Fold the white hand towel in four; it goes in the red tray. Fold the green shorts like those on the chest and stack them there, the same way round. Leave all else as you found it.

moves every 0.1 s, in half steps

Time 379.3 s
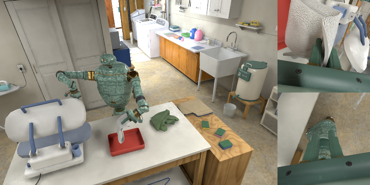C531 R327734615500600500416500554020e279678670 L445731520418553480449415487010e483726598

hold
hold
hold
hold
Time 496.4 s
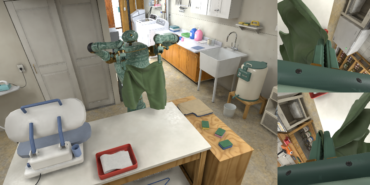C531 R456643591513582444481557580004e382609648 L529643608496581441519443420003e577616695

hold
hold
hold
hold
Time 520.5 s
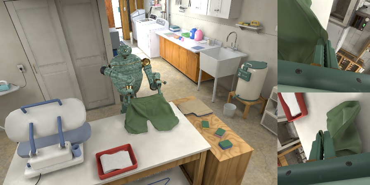C531 R455728593490578439481559578004e397671660 L530728614510553416512415448003e520753707

R492528527502500500500 L494528527496500499500
R491536535504500501500 L493538533496498497500
R490540539 L491540537496498497500
R490540539504502501500 L491540537496498497500
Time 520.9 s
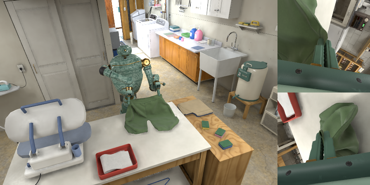C531 R453735598490579439481558579004e395671659 L529735620511551415511414450003e519761716

R491538537 L491540537494498499500
R491540537504500501500 L491542537
R490540539 L491540537496500499500e502530559
R490540539504500501500 L491540537496498497500e503526561
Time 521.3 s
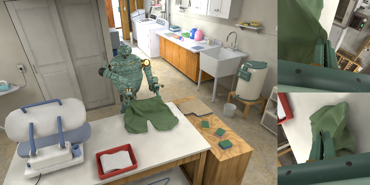C531 R451743606490580441481557580004e393673658 L527743628512548413511412453003e518768728

R491538537 L491540537496498497500
R491538537 L491540537496498497500
R490538539502500500500 L491542537494498497500
R490538539 L491540535
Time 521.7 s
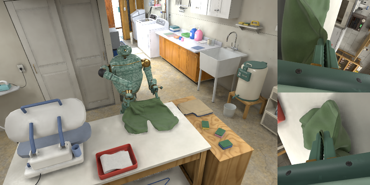C531 R449753614489581442481556581004e392676657 L525753637515545412510411456003e518773741

R491538537504500501500 L491540537496498499500
R491538537 L491540537496498499500
R490538539 L491540537494498497500e495508566
R492538541 L490538539494496497500e495504566
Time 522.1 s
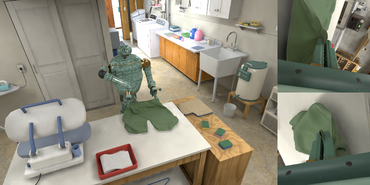C531 R447762622489581443481554582004e392679656 L523762644516542411509409459003e516775755

R492538541502500500500 L490538539496496497500e488502567
R490538539 L490538539496498497500e485498564
R490538539 L490538539494498499500e483498564
R490536539502500500500 L493540537494496499500e483496562
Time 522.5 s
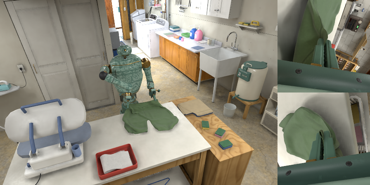C531 R446769629489582443481554582004e394683656 L521769652518540410509408461003e513775769

R491536537 L493542535496496497500
R491536533 L491542535496498497500
R494536531 L491544533494498499500
R494532527 L494544529
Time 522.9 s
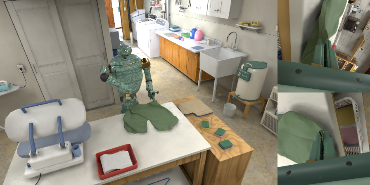C531 R444778637488582444481554582004e396687655 L519779660521536409508407465003e509774781

R495524521 L497538522496498499500
R496516514 L498528514
R497508508 L499516508
hold
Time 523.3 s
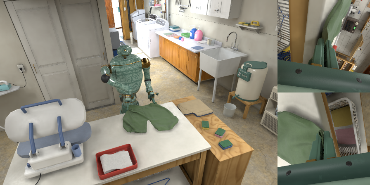C531 R443782640488582444481554582004e397690655 L519785664522534409508406467003e505772786

hold
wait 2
R501500496
R499500492
R500500488502500500500
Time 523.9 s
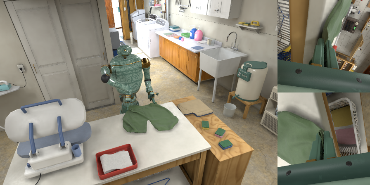C531 R443782640488582444481553582004e397690655 L519786664522534409508406467003e505772786

R498500486
R498500488
R499500492
R501498496
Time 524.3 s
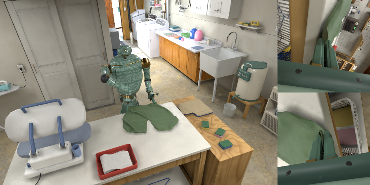C531 R443782637488582445481553583004e396690655 L519786664522534409508406467003e505772786

R500498498
hold
hold
R500500500500500500531
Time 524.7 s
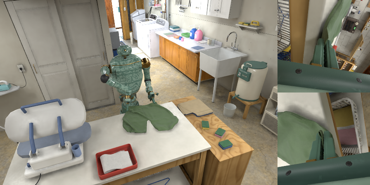C531 R443782637488582445481553583004e396690655 L519786664522534409508406467003e505772786

hold
hold
hold
hold
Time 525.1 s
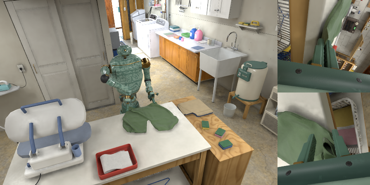C531 R443782637488582445481553583035e396690655 L519786664522534409508406467003e505772786

hold
hold
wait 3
R499490510
R495480518500500498500
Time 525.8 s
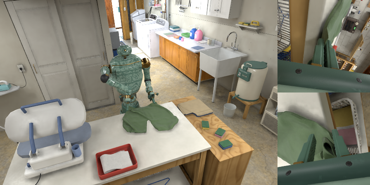C531 R443781638488582445481553583035e396690655 L519786664522534409508406467003e505772786

R494468525503498496500
R496458530505496495500
R495452520511494493500
R495450503515494494500
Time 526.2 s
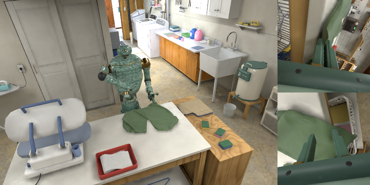C531 R442772643494586449480549585035e390684655 L519786664522534409508406467003e505772786

R494454485519496495500
R492462471523496495500
R492470460525496495500
R492478454525496495500
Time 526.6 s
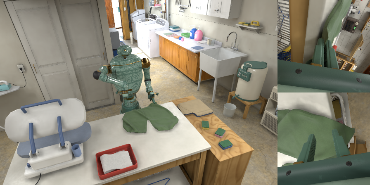C531 R440764636499593464479535591035e378680656 L519786664522534409508406467003e505772786

R495490451521498497500
R497502449519498497500
R501510448516500498500
R501514448514500498500
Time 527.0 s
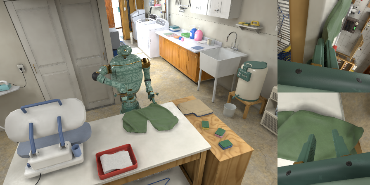C531 R440765627501597476478524595035e375683655 L519786664522534409508406467003e505772786

R503516450512498498500
R503518450510498499500
R503524450510500499500
R505526452510500499500
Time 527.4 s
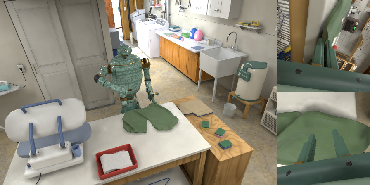C531 R441770614502599486478514597035e379689654 L519786664522534409508406467003e505772786

R502532456508500499500
R501536462506500501500
R500544472504500501500
R499548480504500501500
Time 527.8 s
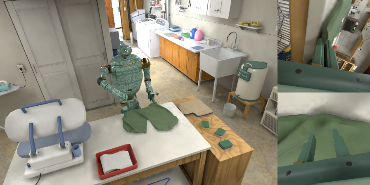C531 R441778607502600491478509597035e386697653 L519786664522534409508406467003e505772786

R498542488
R499530494
R498516498
hold
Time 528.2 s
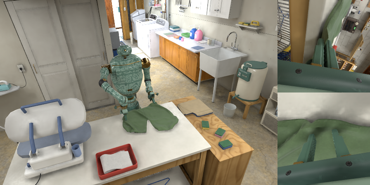C531 R441784605502600492478508597035e389702654 L519786664522534409508406467003e505772786

hold
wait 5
R500502500
hold
R500504500
